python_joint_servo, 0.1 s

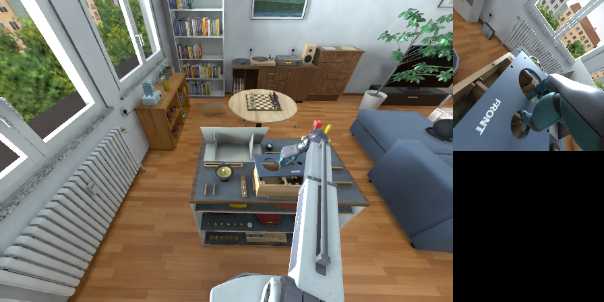R joints 22 88 202 37 -96 -113, 690 -147 170, 13 1 -99, 0 100 1, 3, tips 15 35 121, 17 75 123, 7 33 70, -8 29 64, -17 31 56. Torso joints 694. Base. Camera 37 172 879, 73 2 -69, 2 -100 0
arm.servo_j([0.390, 1.535, 0.202, 0.646, -1.681, -1.979])
arm.gripper.move(0.003)
arm.move_thumb(0.015, 0.035, 0.121)
arm.move_index(0.017, 0.075, 0.123)
arm.move_middle(0.007, 0.033, 0.070)
arm.move_ring(-0.008, 0.029, 0.064)
arm.move_little(-0.017, 0.031, 0.056)
torso.move(0.694)
base.move(0.000, 0.000, 0.000)

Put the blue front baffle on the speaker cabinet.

arm.servo_j([0.391, 1.537, 0.202, 0.647, -1.683, -1.978])
arm.gripper.move(0.000)
arm.move_thumb(0.020, 0.061, 0.108)
arm.move_index(0.019, 0.048, 0.117)
arm.move_ring(-0.008, 0.029, 0.063)
arm.move_little(-0.017, 0.031, 0.057)
